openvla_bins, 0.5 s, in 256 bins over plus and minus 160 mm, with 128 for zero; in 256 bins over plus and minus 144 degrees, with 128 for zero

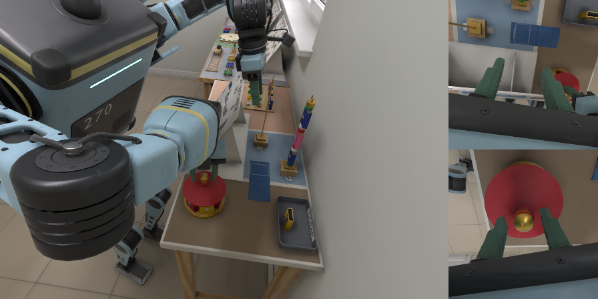R -57 76 643, -5 73 68, 99 -2 10, 46. L 93 -152 637, 17 75 63, -23 66 -72, 51. Base. Camera 614, 5 -73 -68

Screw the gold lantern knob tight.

129 118 118 128 128 128 139 128 128 128 128 128 128 119 128 128 128
